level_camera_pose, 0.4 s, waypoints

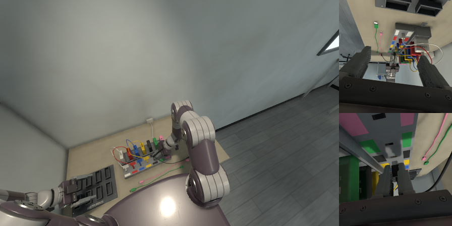R -96 845 345, -64 71 -28, 41 1 -91, 15. L -397 721 139, 55 73 40, -46 -13 88, 94. Base. Camera 914, 0 75 66, 100 0 0
R476711336436571472541501409015 L401680285555573540454487588094 B500500500

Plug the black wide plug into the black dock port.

R476714336436571472541501409000
